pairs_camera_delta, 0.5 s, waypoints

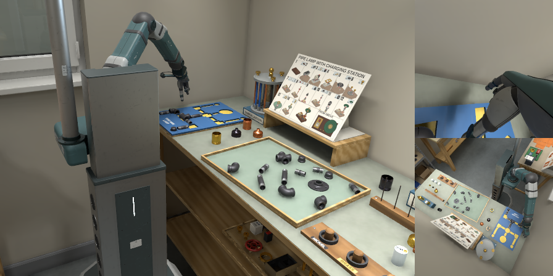R -121 -228 2081, 11 92 38, 21 -40 89, 70, tips 15 -11 123, 15 104 124, 7 43 74. Base. Camera 743, 3 -91 -41

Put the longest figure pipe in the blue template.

rotation rx=+0.0 ry=+0.1 rz=+0.0 grip=+1 thumb thumb_x=+0 thumb_y=-1 thumb_z=+0 index index_x=+0 index_y=-1 index_z=+0 middle middle_x=+0 middle_y=+0 middle_z=+0 | base forward=-26 left=+0 turn_left=+0.1
